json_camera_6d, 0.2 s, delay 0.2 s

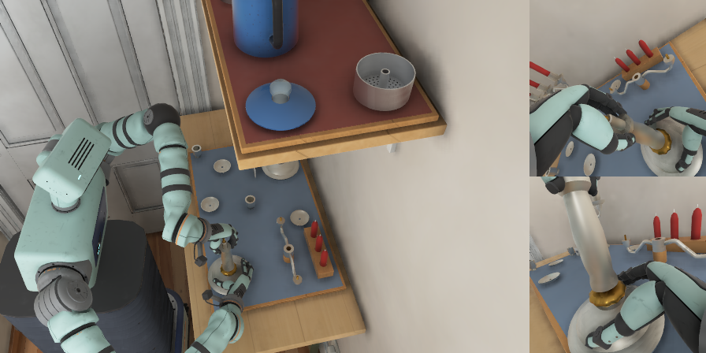R -100 277 1371, -44 -25 86, 83 -49 28, 81, tips 14 -8 103, 20 89 104, 5 90 105. L -107 190 1265, 3 63 78, -79 49 -37, 25, tips 13 -21 104, 20 -58 105, 6 -59 105. Base. Camera 1273, -3 -63 -78
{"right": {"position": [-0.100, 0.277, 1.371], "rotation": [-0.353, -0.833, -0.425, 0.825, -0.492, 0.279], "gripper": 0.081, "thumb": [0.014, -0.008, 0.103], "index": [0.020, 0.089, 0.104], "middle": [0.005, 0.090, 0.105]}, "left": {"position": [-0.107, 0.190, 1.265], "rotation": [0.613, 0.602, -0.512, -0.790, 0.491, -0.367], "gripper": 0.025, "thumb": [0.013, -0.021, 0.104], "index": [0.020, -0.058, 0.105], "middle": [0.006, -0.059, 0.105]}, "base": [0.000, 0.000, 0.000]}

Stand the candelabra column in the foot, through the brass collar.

{"right": {"position": [-0.100, 0.278, 1.372], "rotation": [-0.350, -0.836, -0.423, 0.826, -0.489, 0.281], "gripper": 0.081, "thumb": [0.011, -0.005, 0.103], "index": [0.020, 0.089, 0.105], "middle": [0.003, 0.088, 0.105]}, "left": {"position": [-0.107, 0.184, 1.259], "rotation": [0.613, 0.603, -0.510, -0.789, 0.491, -0.368], "gripper": 0.010, "thumb": [0.014, -0.038, 0.099], "index": [0.019, -0.048, 0.103], "middle": [0.006, -0.050, 0.102]}, "base": [0.000, 0.000, 0.000]}
